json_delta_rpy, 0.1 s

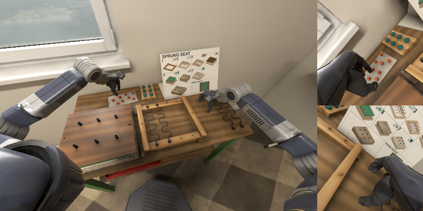R 597 -166 84, 0 0 -100, 90 43 0, 72, tips 15 3 125, 24 90 126, 6 90 125, -10 40 66, -22 39 59. L 529 330 171, 0 0 -100, -99 -14 0, 14, tips 15 -26 124, 15 -67 125, 6 -44 75, -10 -40 66, -21 -39 59. Base. Head 11 50. Camera 109 16 611, 63 13 -77, 19 -98 0

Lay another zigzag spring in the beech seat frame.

{"right": {"position": {"x": 9.2, "y": -21.6, "z": -0.4}, "rotation": {"roll": 0.1, "pitch": 0.1, "yaw": 0.2}}}
